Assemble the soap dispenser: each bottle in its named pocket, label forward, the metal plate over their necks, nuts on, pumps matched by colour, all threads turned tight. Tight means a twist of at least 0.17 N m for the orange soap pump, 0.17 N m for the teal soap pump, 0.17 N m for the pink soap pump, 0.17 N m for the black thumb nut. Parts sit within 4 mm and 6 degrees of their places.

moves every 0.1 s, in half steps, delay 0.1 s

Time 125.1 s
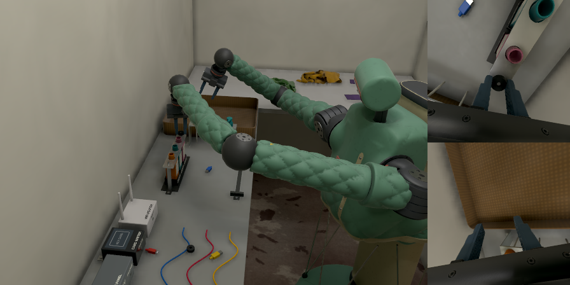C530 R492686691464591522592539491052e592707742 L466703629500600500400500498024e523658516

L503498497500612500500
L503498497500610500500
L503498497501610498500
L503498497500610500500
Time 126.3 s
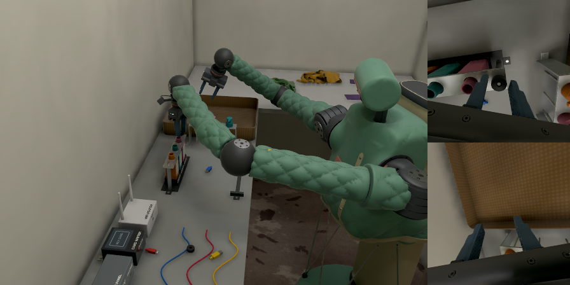C530 R492686691464591522592539491052e592707742 L466703629500600500549500587036e522662515

L503496499500404500500
L503496499500394500500
L503496499500390500500
L503496499500388500500
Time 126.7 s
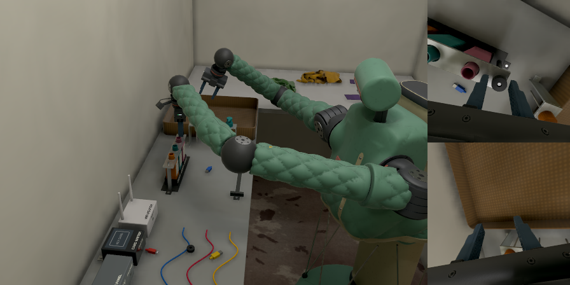C530 R492686691464591522592539491052e592708742 L466703629500600500485500599036e523659515

L503496497500390500500
L503496497500390500500
L503498499500392500500
L503498499500392500500
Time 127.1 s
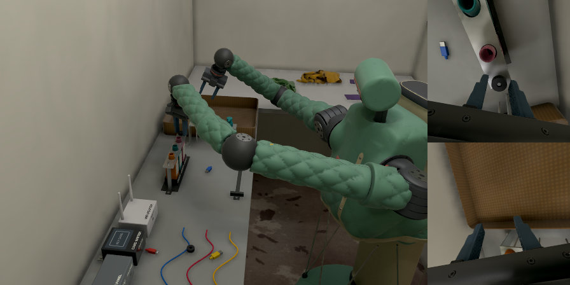C530 R492686691464591522592539491052e592707742 L466703629500600500423500564036e523657516

L503496499500388500500
L503494497500390500500
L503496497499390502500
L503498499499390502500
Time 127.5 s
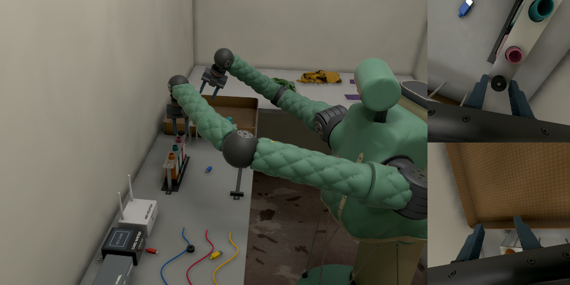C530 R492686691464591522592539491052e592707742 L466703629501600500402501479036e524654516

L503496499500390500500
L503496499500392500500
L503496499500392500500
L503496499500392500500e506490522
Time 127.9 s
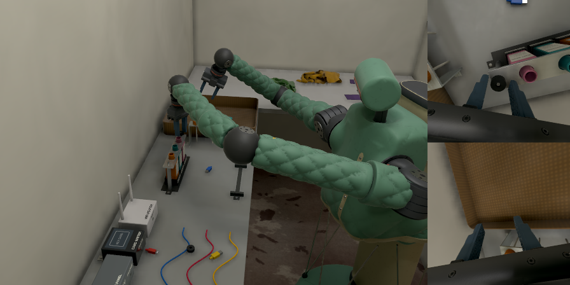C530 R492686691464591522592539491052e592707742 L466703629500600500448500414036e525651516

L501496496500390500500
L503496497500388500500
L503498499500388500500
L503496499500386500500
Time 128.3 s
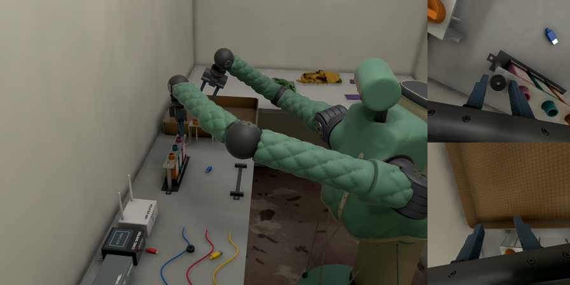C530 R492686691464591522592539491052e592707742 L466703629501600500527500404036e526646516

L503496499500386500500
L503496497500386500500
L503496497498390499500
L503496499498406499500
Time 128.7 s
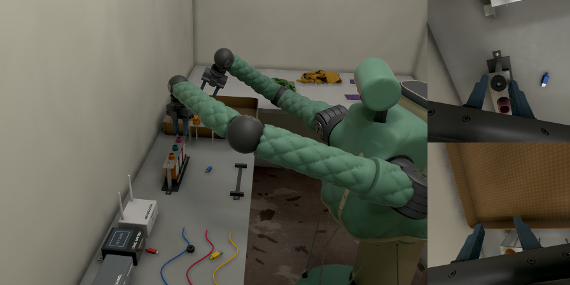C530 R492686691464591522592539491052e592707742 L466703629501600501585500447036e527642517

L504496500500436500464
L503496499500488500500
L503496497500538500500
L503498499500580500500
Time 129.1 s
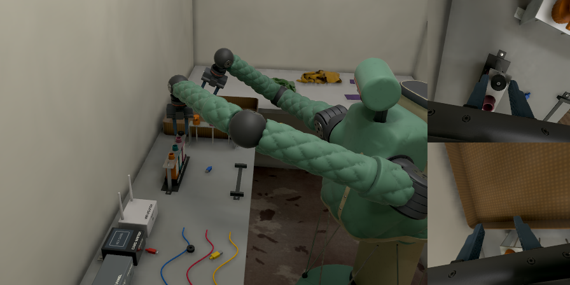C530 R492686691464591522592539491052e592707742 L466703629501600500600499500025e529639518

L503498499502604501500
L503498499502614501500
L503498497500616500500
L503498497502616501500
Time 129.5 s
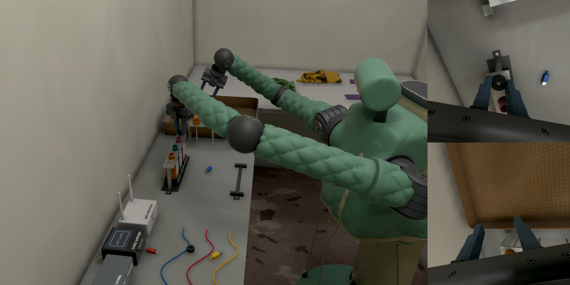C530 R492686691464591522592539491052e592707742 L466703629501600500584499445024e527643517

L505498498502616501500
L505498498502612501500
L505498498502612501500
L505498498502614501500
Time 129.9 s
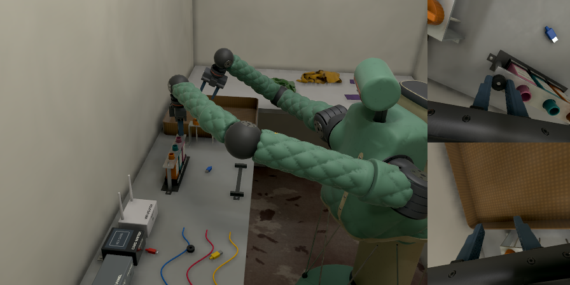C530 R492686691464591522592539491052e592707742 L466703629500600500515500401024e525648516

L505498498501612498500
L503498497501610498500
L503498497501610498500
L503498497501608498500
